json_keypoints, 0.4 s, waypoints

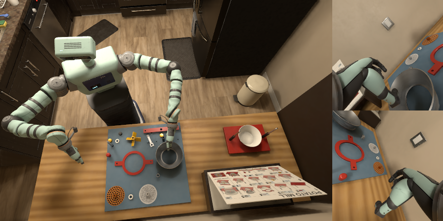R 532 -242 217, 0 -11 -99, 98 20 -2, 38, tips 13 4 99, 13 72 96, 5 37 62. L 669 237 166, 34 -22 -91, -81 43 -40, 35, tips 13 -7 95, 13 -72 96, 5 -37 62. Base. Camera 904 123 1207, -39 17 -90, 42 91 -1
{"right": {"points": [532.0, -229.1, 336.5, 503.5, -248.1, 217.9, 560.4, -236.3, 216.5], "thumb": [13.1, 3.7, 98.8], "index": [13.0, 71.9, 95.7], "middle": [5.4, 36.9, 62.3]}, "left": {"points": [628.3, 262.9, 275.5, 647.2, 248.6, 154.8, 691.5, 225.1, 176.9], "thumb": [13.0, -7.0, 95.1], "index": [13.0, -71.8, 96.3], "middle": [5.1, -36.8, 62.2]}, "base": [0.0, 0.0, 0.000]}

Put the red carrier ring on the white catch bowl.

{"right": {"points": [560.6, -177.6, 261.3, 535.9, -183.2, 141.5, 584.1, -185.6, 141.4], "thumb": [13.2, 10.9, 92.2], "index": [13.0, 66.9, 92.5], "middle": [5.4, 36.9, 62.2]}, "left": {"points": [668.7, 153.7, 255.5, 658.4, 156.1, 133.2, 705.2, 135.2, 139.8], "thumb": [12.9, -9.2, 91.2], "index": [12.9, -68.9, 91.9], "middle": [4.9, -36.3, 62.5]}, "base": [0.0, 0.2, 0.000]}
